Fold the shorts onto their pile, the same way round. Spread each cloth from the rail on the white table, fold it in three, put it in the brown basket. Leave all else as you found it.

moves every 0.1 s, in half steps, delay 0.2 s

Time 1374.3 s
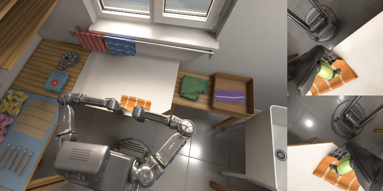C567 R481760321518571569484571431031t515523624i521570625m504570625r488567621l471571610e541702281 L432759337517571569517429569030t515476624i521430625m504432625r488433621l472429610e359701327

R496498484504500500500i500499500 L495498484504500500500
R496500482504500498500 L494500482504500500500
R494500480504500498500 L496500478504500498500
R494500478504500500500 L494500476504500498500
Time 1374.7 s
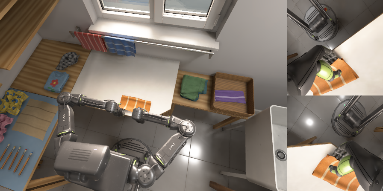C567 R480760319518568571484573434031t515524624i521570625m504569625r488569622l472572609e541702281 L431759335517568571516427566030t515476624i521430625m504431625r487430622l472428609e358702327

R494500480506500499500 L494500476506500499500
R494500480 L494500476
R494500480504500500500 L496500478504500500500
R496500480 L494500480
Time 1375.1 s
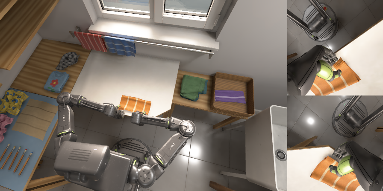C567 R479760315518566573485575436031t515524624i521570625m504569625r488569622l472572609e541702281 L430759330518566573515425564030t515476624i521430625m504431625r487430622l472428609e357702327

R496500482 L494498480
R497498486 L496498484
R497498490 L499498488
hold
